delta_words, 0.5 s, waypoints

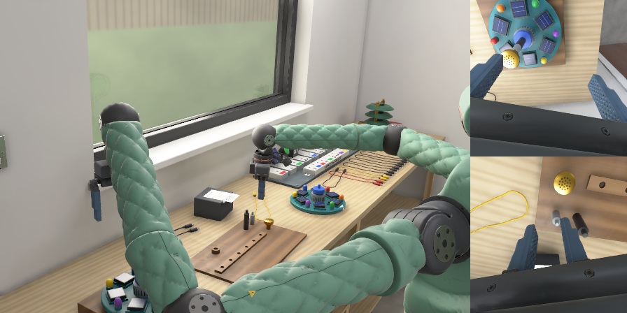R 118 679 1641, 0 100 0, -13 0 -99, 30. L -242 495 1075, 0 100 0, -81 0 -59, 110. Base. Camera 804, 1 31 95, 100 -4 0

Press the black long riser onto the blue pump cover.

R left 50 down 18 near 45 tipaway 0 L right 0 tipaway 0 B500500500
